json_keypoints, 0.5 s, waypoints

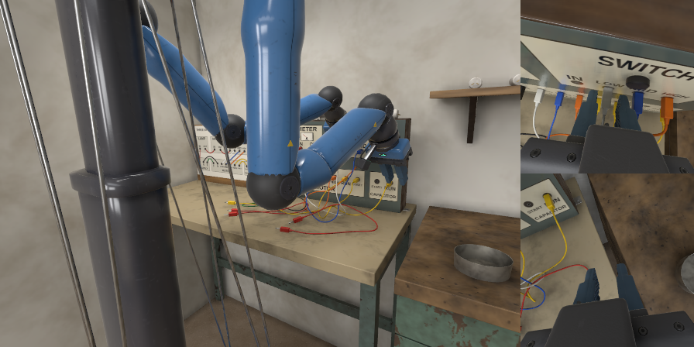R 456 -330 176, 55 -13 -82, -22 -97 0, 27. L 639 -123 229, 66 1 -75, 0 -100 -1, 27. Base. Camera -365 -493 373, 78 59 -22, 60 -80 -5
{"right": {"points": [389.4, -314.7, 274.3, 460.9, -307.5, 175.4, 450.5, -353.0, 175.6]}, "left": {"points": [559.2, -123.6, 318.6, 638.8, -146.3, 228.7, 638.8, -99.6, 229.0]}, "base": [0.0, 0.0, 0.000]}

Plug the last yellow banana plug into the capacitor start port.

{"right": {"points": [367.1, -230.3, 257.4, 431.9, -190.9, 161.6, 442.8, -236.3, 161.6]}, "left": {"points": [482.1, -94.4, 357.0, 562.3, -116.0, 267.3, 561.5, -69.4, 267.6]}, "base": [-0.1, 0.0, 0.000]}
